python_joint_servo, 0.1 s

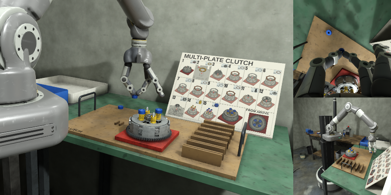R joints -35 39 -14 89 -6 62 38, 613 258 111, 0 1 -100, 79 -61 0, 0, tips 0 -12 176, 30 99 174, 0 11 178, -30 103 173. Torso joints 782. Camera -69 -545 360, 66 71 -25, 74 -66 7
arm.servo_j([-0.603, 0.686, -0.237, 1.551, -0.099, 1.078, 0.670])
arm.gripper.move(0.000)
arm.move_thumb(0.000, -0.012, 0.176)
arm.move_index(0.030, 0.099, 0.174)
arm.move_middle(0.000, 0.011, 0.178)
arm.move_ring(-0.030, 0.103, 0.173)
torso.move(0.782)

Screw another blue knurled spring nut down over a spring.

arm.servo_j([-0.518, 0.581, -0.148, 1.603, -0.210, 1.136, 0.268])
arm.move_thumb(0.000, -0.004, 0.172)
arm.move_index(0.030, 0.096, 0.176)
arm.move_middle(0.000, -0.004, 0.171)
arm.move_ring(-0.030, 0.101, 0.174)
